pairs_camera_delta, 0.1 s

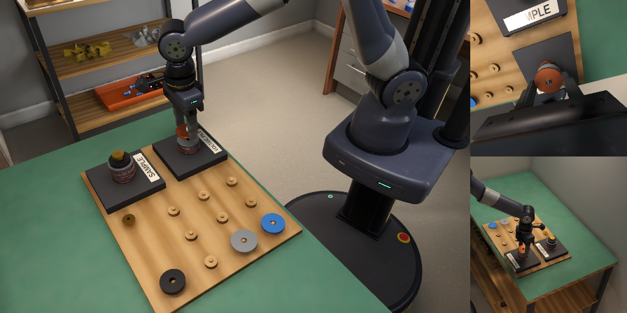R -120 -71 893, 0 74 68, -57 -56 61, 54. Base. Camera 656, 1 -74 -68

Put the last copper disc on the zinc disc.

position x=+1 y=+8 z=+8 grip=-13 | base forward=+0 left=+0 turn_left=+0.0
